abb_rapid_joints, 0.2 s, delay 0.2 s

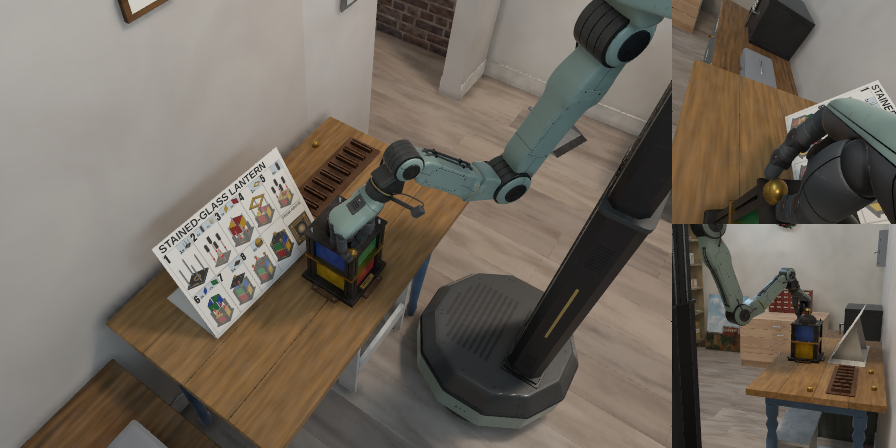R joints -55 14 112 2 -90 -3, 374 473 221, 0 0 -100, 52 86 0, 1, tips 6 41 148, 34 69 151, 8 54 84, -13 50 75. Torso joints 748. Base. Camera -16 1113 1285, 34 -51 -79, -82 -57 1
MoveAbsJ [-55.3,14.4,112.2,2.2,-89.5,-2.9], vmax, fine, tool0;
g_MoveTo 1.1;
Set_thumb [6.5,41.2,148.5];
Set_index [33.9,69.3,150.6];
Set_middle [8.2,53.5,84.4];
Set_ring [-13.4,50.0,74.8];
Set_torso [747.5];
Set_base [0.0,0.0,0.0];

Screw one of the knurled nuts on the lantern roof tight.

MoveAbsJ [-55.3,14.3,112.2,2.1,-89.5,-2.9], vmax, fine, tool0;
g_MoveTo 12.1;
Set_thumb [11.8,33.0,148.3];
Set_index [29.2,77.1,150.4];
Set_middle [8.2,53.5,83.5];
Set_ring [-13.4,50.0,74.6];
